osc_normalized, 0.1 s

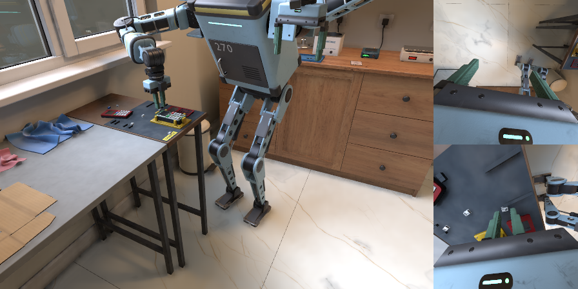R 391 -191 789, 0 0 -100, -100 1 0, 21. L 366 415 1093, 0 0 -100, 0 -100 0, 110. Base. Camera 1106 766 1288, -64 -56 -52, -65 76 -3

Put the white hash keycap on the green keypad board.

[0.005, 0.003, -0.025, 0.000, 0.001, -0.014, 0.61, 0.000, 0.000, 0.000, 0.000, 0.000, 0.000, -1.00, 0.000, 0.000, 0.000]
